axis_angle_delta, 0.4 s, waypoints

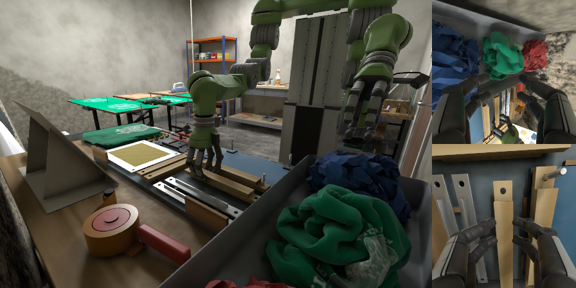R 636 -63 55, 0 0 -100, -100 1 0, 23, tips 19 -19 146, 18 20 146, -18 21 146, -18 -19 145. L 520 290 237, 64 1 -76, 76 1 65, 49, tips 18 33 146, 18 -32 146, -18 -32 146, -18 33 146. Base. Camera 1051 349 356, -71 -62 -33, -66 75 -1

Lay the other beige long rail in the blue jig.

right position: -0.1 0.0 1.5; rotation: 0.32 0.62 0.72 0.9; gripper: 0.9; thumb: 0.0 2.4 -1.1; index: 0.0 -3.6 -1.9; middle: 0.0 -3.5 -1.8; ring: 0.0 3.4 -1.8
left position: -0.1 0.0 1.6; rotation: 0.98 0.12 0.18 0.1; gripper: 4.9; thumb: 0.0 0.1 0.0; index: 0.0 0.0 0.0; middle: 0.0 0.0 0.0; ring: 0.0 0.0 0.0
base: 0.0 0.1 0.0
